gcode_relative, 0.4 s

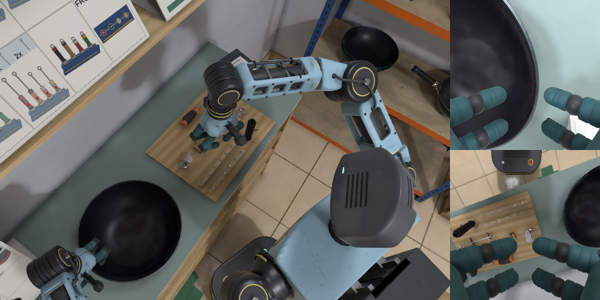R 404 73 370, 0 0 -100, 0 100 0, 13, tips 19 -15 109, 19 15 109, -19 15 109, -19 -15 109. L 375 496 126, 6 -17 -98, -31 93 -18, 33, tips 19 25 109, 19 -25 110, -19 -25 110, -19 25 110. Base. Camera 105 348 1090, 32 -34 -88, -60 -80 9

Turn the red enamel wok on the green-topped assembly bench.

T2 G91 G1 X0.2 Y0.6 Z-39.6 A0.0 B0.0 C0.0 S30.4
T2 M100 (thumb) 0.0 -1.0 -0.5
T2 M100 (index) 0.0 1.0 0.5
T2 M100 (middle) 0.0 1.0 0.5
T2 M100 (ring) 0.0 -1.0 0.5
